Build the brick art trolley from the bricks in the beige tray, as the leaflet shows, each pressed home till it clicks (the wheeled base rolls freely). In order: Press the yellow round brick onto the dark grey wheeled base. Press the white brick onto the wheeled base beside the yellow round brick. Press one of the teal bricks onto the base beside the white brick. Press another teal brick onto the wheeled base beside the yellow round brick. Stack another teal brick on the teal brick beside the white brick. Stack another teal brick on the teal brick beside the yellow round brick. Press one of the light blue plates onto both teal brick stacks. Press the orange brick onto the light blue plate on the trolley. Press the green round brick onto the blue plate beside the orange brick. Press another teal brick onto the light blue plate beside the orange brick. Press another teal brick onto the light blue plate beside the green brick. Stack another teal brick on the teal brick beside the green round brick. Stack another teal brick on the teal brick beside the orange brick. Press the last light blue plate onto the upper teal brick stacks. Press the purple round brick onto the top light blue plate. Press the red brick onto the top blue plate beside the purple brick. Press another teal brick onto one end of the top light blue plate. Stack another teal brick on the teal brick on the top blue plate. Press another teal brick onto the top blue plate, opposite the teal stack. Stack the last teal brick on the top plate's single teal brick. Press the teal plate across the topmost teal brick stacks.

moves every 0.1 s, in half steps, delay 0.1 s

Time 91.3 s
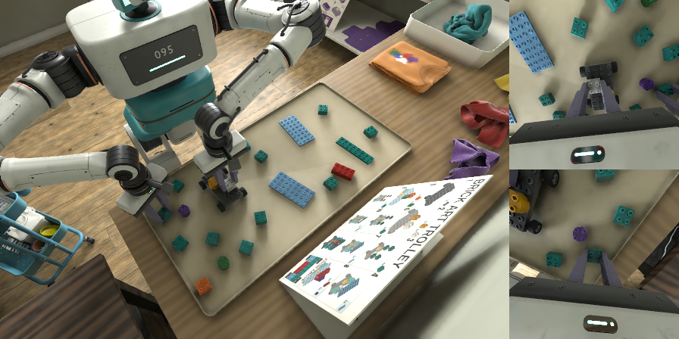C557 R427689331500600500452500412030e355605316 L474680351500600500422500437030e525592403

L499512502
hold
hold
L499506502502500501518
L499502502
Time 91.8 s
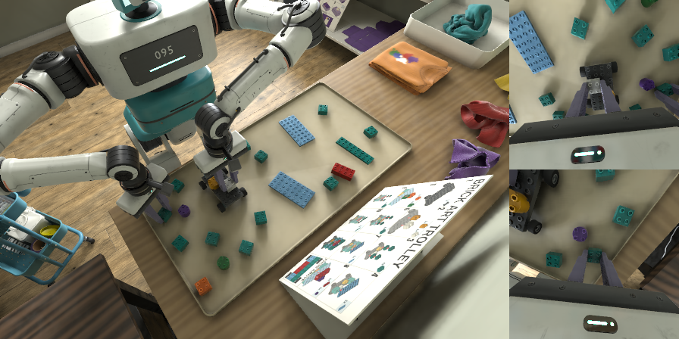C557 R427689331500600500452500412030e355605316 L474680351500600500422500437030e525592403

hold
hold
hold
hold
hold
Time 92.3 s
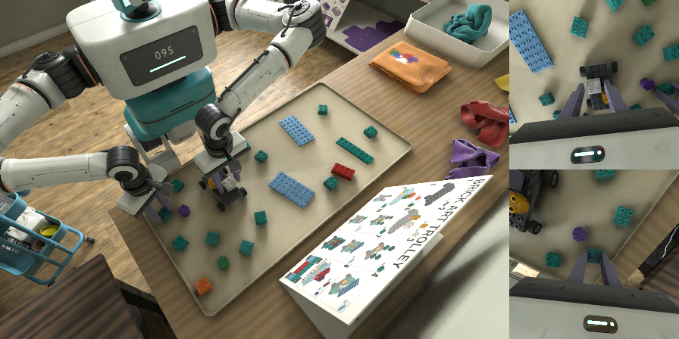C557 R427689331500600500452500412030e355605316 L474681351500600500422500437048e525592403

hold
R500494500 L500482500
R500482500 L503466502
R500466500 L519458519500494500500e515470526
R504454500 L536456537500488500500
R514448504500504500500 L556464554500482500500
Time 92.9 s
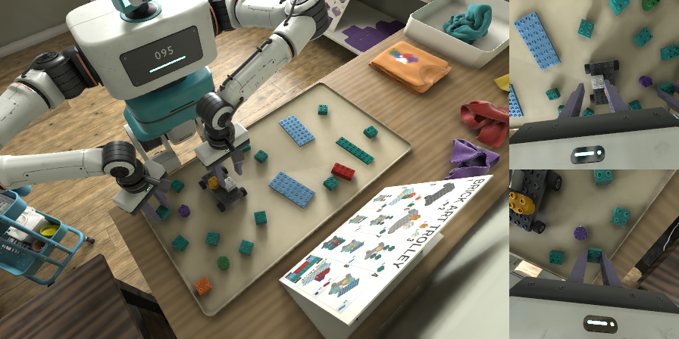C557 R427683331500600500452500412030e354604316 L477673354500600500424500435048e526588406

R525446506500508500500 L569476570500480500500
R541450510499510502500e544468494 L575488576500480500500e557486590
R554456513499512502500e559466492 L577494577502480501500
R560466514502514501500e565474494 L577500577503480499500
R564474515503514499500 L577504577501480498500
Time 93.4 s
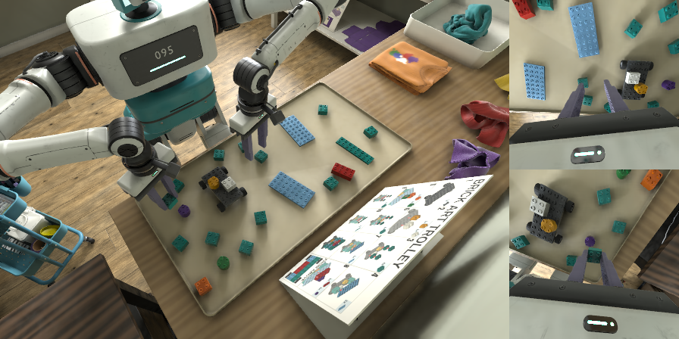C557 R438669333500600500444499417030e364596315 L497668374499600499438499422048e541584429

R569480515500514500500 L575506576501482498500
R570484516498514499500 L577508577503482499500
R570490516499514497500 L577510577503482499500
R570496516501514498500 L577510577501480498500
R569500515500514500500 L578512575501480498500
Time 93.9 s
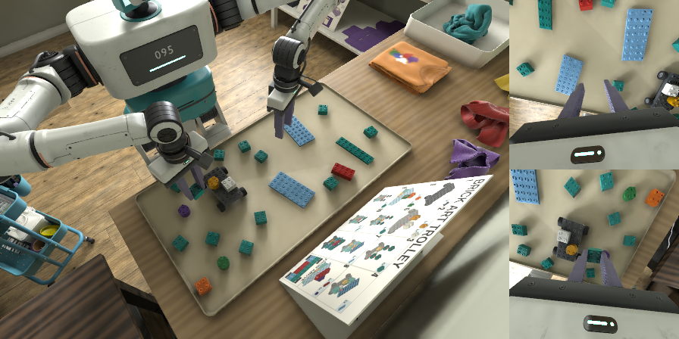C557 R457665338500600500434500425030e383593316 L518670395500600500453500412048e550590459

R567504514498514499500e566494516 L576514574502482501500
R560510514499514497500e556496516 L575518576503482499500
R550514510501512498500 L577518577501480498500
R538520507500510500500 L576520574501480498500
R529522506498508499500 L574522573501480498500
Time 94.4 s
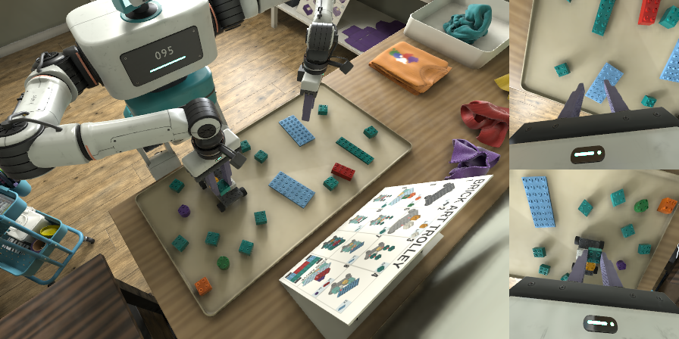C557 R474668341499600500424500435030e403593320 L541675418499600499472499404048e545608494

R518524505 L565524565501482498500
R508522503501502498500 L554522553501484498500
R503516499 L537520535503488499500
R501510498 L520516520501494498500
L509510508
